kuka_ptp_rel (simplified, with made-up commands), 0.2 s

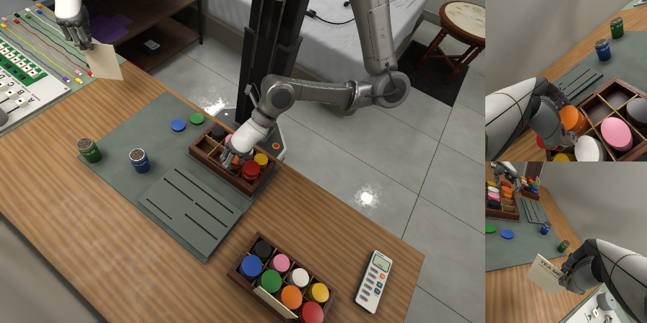R joints 73 87 -111 128 31 -19 54, 523 -306 222, 1 0 -100, 77 64 1, 0, tips 18 46 133, 25 60 134, 7 58 132, -11 43 71. L joints 4 46 -39 126 9 -68 52, 493 254 99, 1 -3 -100, -100 9 -1, 55, tips 13 -14 134, 26 -85 136, 7 -85 135, -12 -46 61. Torso joints 860. Base. Camera 858 465 770, -47 -24 -85, -59 80 10

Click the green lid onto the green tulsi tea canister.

L: PTP_REL {A1 0.37, A2 0.37, A3 0.30, A4 1.17, A5 0.63, A6 -1.19, A7 0.11}
L: GRIP(71.1)
L: SET_thumb({thumb_x -0.5, thumb_y 4.2, thumb_z 0.0})
L: SET_index({index_x -0.8, index_y -6.1, index_z -0.1})
L: SET_middle({middle_x 0.1, middle_y -5.7, middle_z 0.1})
L: SET_ring({ring_x 1.1, ring_y 0.2, ring_z 2.6})
